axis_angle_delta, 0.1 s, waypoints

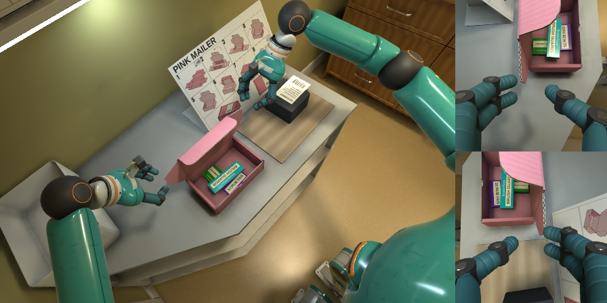R 624 -113 221, 10 50 -86, 99 1 12, 29, tips 0 -24 145, 12 22 146, -12 23 146. L 614 233 225, 13 -49 -86, -99 -1 -14, 32, tips 0 25 145, 12 -24 146, -12 -24 146. Base. Camera 291 210 792, 40 -25 -88, -68 -73 -10

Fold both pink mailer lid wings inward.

right position: 0.0 0.0 0.1; rotation: -0.90 0.25 -0.36 0.6; gripper: 2.9; thumb: 0.0 0.1 -0.1; index: 0.0 0.1 0.0; middle: 0.0 0.0 -0.1
left position: 0.6 -0.8 -0.5; rotation: -0.03 -1.00 -0.09 0.3; gripper: 3.2; thumb: 0.0 0.0 0.0; index: 0.0 0.0 0.0; middle: 0.0 0.0 0.0
base: 0.0 0.0 0.0
